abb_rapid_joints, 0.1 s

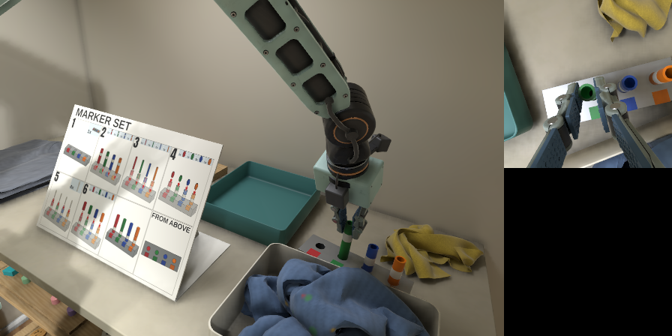R joints 49 48 7 85 23 27 -55, 556 -422 122, 44 -8 -89, -16 -99 1, 19. Torso joints 395. Base. Camera -10 -490 494, 80 41 -44, 49 -87 6
MoveAbsJ [49.3,47.9,6.8,85.4,22.8,26.7,-55.2], vmax, fine, tool0;
g_MoveTo 18.5;
Set_torso [394.9];
Set_base [0.0,0.0,0.0];

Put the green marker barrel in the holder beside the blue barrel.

MoveAbsJ [49.7,49.7,7.5,85.6,22.9,24.6,-56.1], vmax, fine, tool0;
g_MoveTo 13.7;
Set_base [0.0,-0.1,0.0];
